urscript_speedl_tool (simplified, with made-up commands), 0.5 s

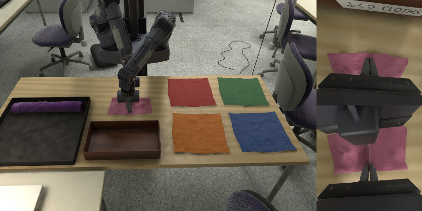R -148 911 1069, 2 95 -30, -100 0 -4, 4. L -144 913 973, 0 100 -1, -100 0 -4, 2. Base. Camera 927, 1 67 74, 100 -1 0

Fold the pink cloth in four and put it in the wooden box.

right: speedl(in_tool([0.004, 0.001, -0.010, 0.00, -0.02, 0.00]), a=5)
right: rq_move(242)
left: speedl(in_tool([0.001, 0.000, -0.014, 0.00, -0.06, 0.00]), a=5)
left: rq_move(254)
set_base([0.000, 0.000, 0.000])
